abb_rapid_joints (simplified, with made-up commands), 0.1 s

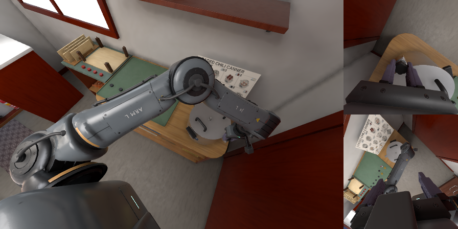R joints 153 1 -139 53 74 110 -54, 450 -13 745, 16 11 -98, -31 -94 -16, 94. L joints 105 -11 -132 67 -52 30 -145, 545 -40 175, 0 0 -100, -67 74 0, 30. Torso joints 767. Base. Head 47 63. Camera 203 46 790, 31 33 -89, 73 -68 0
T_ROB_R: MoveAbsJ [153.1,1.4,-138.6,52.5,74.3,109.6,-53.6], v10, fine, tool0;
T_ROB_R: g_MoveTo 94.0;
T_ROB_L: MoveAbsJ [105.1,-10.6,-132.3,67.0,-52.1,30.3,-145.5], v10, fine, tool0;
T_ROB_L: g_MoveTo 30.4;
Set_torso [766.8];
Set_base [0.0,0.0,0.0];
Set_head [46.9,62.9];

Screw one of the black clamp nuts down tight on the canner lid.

T_ROB_L: MoveAbsJ [105.0,-10.7,-132.3,66.9,-52.1,30.3,-145.2], v20, fine, tool0;
T_ROB_L: g_MoveTo 45.4;
